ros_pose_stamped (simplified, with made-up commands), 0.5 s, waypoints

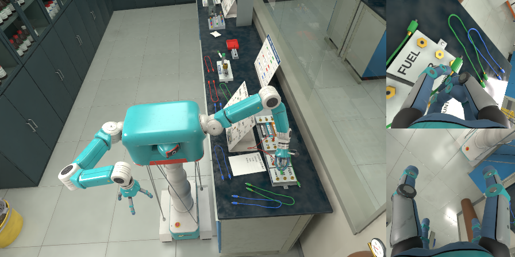R 401 -120 1186, 0 0 -100, 0 100 0, 126, tips 0 -73 123, 72 0 123, 0 72 123, -72 0 123. L 160 655 937, 64 -11 -76, 76 -9 65, 0, tips 0 -17 97, 8 0 123, 0 16 71, -9 0 123. Base. Camera 942 216 2226, -67 -4 -74, 4 100 -8
right_pose: {position: {x: 0.4007, y: -0.1201, z: 1.1863}, orientation: {x: 0.000, y: -1.000, z: 0.000, w: 0.001}}
right_gripper: {position: 0.1261}
right_thumb: {thumb_x: 0.0000, thumb_y: -0.0726, thumb_z: 0.1232}
right_index: {index_x: 0.0724, index_y: 0.0000, index_z: 0.1233}
right_middle: {middle_x: 0.0000, middle_y: 0.0724, middle_z: 0.1233}
right_ring: {ring_x: -0.0724, ring_y: 0.0000, ring_z: 0.1233}
left_pose: {position: {x: 0.1599, y: 0.6554, z: 0.9374}, orientation: {x: 0.707, y: 0.618, z: 0.216, w: 0.268}}
left_gripper: {position: 0.0000}
left_thumb: {thumb_x: 0.0000, thumb_y: -0.0166, thumb_z: 0.0969}
left_index: {index_x: 0.0075, index_y: 0.0000, index_z: 0.1227}
left_middle: {middle_x: 0.0000, middle_y: 0.0162, middle_z: 0.0711}
left_ring: {ring_x: -0.0085, ring_y: 0.0000, ring_z: 0.1227}
base: {forward: 0.0000, left: 0.0000, turn_left: 0.000}

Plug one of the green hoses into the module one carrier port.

right_pose: {position: {x: 0.4007, y: -0.1199, z: 1.1863}, orientation: {x: 0.000, y: -1.000, z: 0.000, w: 0.001}}
right_thumb: {thumb_x: 0.0000, thumb_y: -0.0725, thumb_z: 0.1232}
left_pose: {position: {x: 0.1633, y: 0.6545, z: 0.9669}, orientation: {x: 0.518, y: 0.760, z: 0.113, w: 0.375}}
left_thumb: {thumb_x: 0.0000, thumb_y: -0.0233, thumb_z: 0.0852}
left_index: {index_x: -0.0023, index_y: 0.0000, index_z: 0.1174}
left_middle: {middle_x: 0.0000, middle_y: 0.0175, middle_z: 0.0788}
left_ring: {ring_x: 0.0005, ring_y: 0.0000, ring_z: 0.1174}
base: {forward: 0.0002, left: 0.0000, turn_left: 0.000}
